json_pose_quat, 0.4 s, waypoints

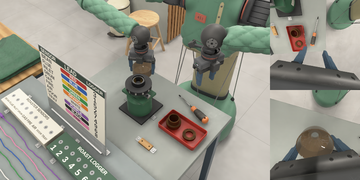R 518 -176 77, 0 0 -100, -31 95 0, 100. L 568 164 222, 0 0 -100, -89 45 0, 54. Camera 1343 394 989, -55 -42 -72, -56 83 -5
{"right": {"position": [0.518, -0.176, 0.077], "rotation": [0.001, -0.155, 0.988, 0.001], "gripper": 0.100}, "left": {"position": [0.568, 0.164, 0.222], "rotation": [0.002, 0.522, -0.853, 0.001], "gripper": 0.054}}

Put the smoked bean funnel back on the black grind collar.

{"right": {"position": [0.519, -0.176, 0.088], "rotation": [0.002, -0.154, 0.988, 0.000], "gripper": 0.096}, "left": {"position": [0.569, 0.163, 0.221], "rotation": [0.002, 0.522, -0.853, 0.000]}}
